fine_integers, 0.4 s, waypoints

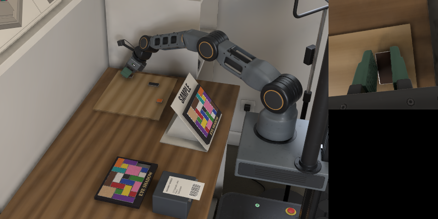R 732 -274 32, 59 1 -81, 1 -100 0, 22. Base. Camera 110 1479 1111, 20 -80 -57, -97 -25 1
73217,-27432,3204,-29813,-197,-9698,2222,0,0,0

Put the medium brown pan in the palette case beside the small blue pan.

71442,-23266,9197,-29022,-3500,-9342,22,1,0,0
